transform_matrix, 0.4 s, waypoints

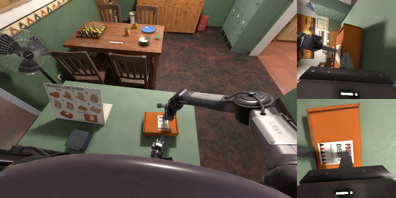R 490 -59 89, -2 24 -97, 100 9 1, 0. L 364 -62 64, 92 -27 -29, -31 -3 -95, 0. Base. Camera 126 9 851, 56 7 -83, 13 -99 0
right matrix: -0.090 0.996 -0.015 0.490 0.968 0.091 0.236 -0.059 0.236 0.007 -0.972 0.089; gripper: 0.000
left matrix: -0.245 -0.307 0.920 0.364 -0.964 -0.026 -0.265 -0.062 0.106 -0.951 -0.289 0.064; gripper: 0.000
base: 0.000 0.000 0.000

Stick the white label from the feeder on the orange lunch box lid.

right matrix: -0.090 0.996 -0.027 0.429 0.967 0.094 0.236 -0.066 0.237 -0.005 -0.971 0.084
left matrix: -0.243 -0.305 0.921 0.365 -0.964 -0.027 -0.264 -0.062 0.105 -0.952 -0.287 0.064
